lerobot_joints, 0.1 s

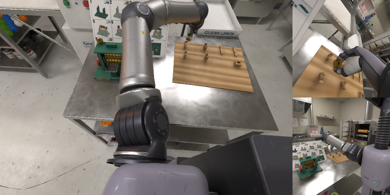R joints 143 69 -119 73 94 -46 -48, -127 -717 116, 0 0 -100, -34 -94 0, 22, tips 13 22 104, 20 56 105, 5 57 105, -9 36 47. Torso joints 716. Base. Head -86 60. Camera 56 -70 571, 4 -50 -87, -100 -7 0
{"j1.pos": 143.2, "j2.pos": 68.6, "j3.pos": -118.9, "j4.pos": 73.2, "j5.pos": 94.2, "j6.pos": -46.0, "j7.pos": -47.7, "grip.pos": 28, "thumb_x.pos": 12.6, "thumb_y.pos": 21.7, "thumb_z.pos": 104.0, "index_x.pos": 20.1, "index_y.pos": 56.3, "index_z.pos": 105.4, "middle_x.pos": 5.3, "middle_y.pos": 57.1, "middle_z.pos": 105.1, "ring_x.pos": -8.7, "ring_y.pos": 36.3, "ring_z.pos": 46.9, "t1.pos": 715.6, "forward.pos": 0.0, "left.pos": 0.0, "turn_left.pos": 0.0, "pan.pos": -85.8, "tilt.pos": 60.0}

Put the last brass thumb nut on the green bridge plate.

{"j1.pos": 143.3, "j2.pos": 68.8, "j3.pos": -119.1, "j4.pos": 73.1, "j5.pos": 94.4, "j6.pos": -46.2, "j7.pos": -47.7, "grip.pos": 9, "thumb_x.pos": 13.7, "thumb_y.pos": 36.5, "thumb_z.pos": 100.0, "index_x.pos": 18.8, "index_y.pos": 47.9, "index_z.pos": 102.9, "middle_x.pos": 5.2, "middle_y.pos": 50.5, "middle_z.pos": 102.7, "ring_x.pos": -8.7, "ring_y.pos": 35.8, "ring_z.pos": 47.0, "t1.pos": 715.7, "forward.pos": 27.1, "left.pos": 0.0, "turn_left.pos": -0.1, "pan.pos": -85.8, "tilt.pos": 60.0}
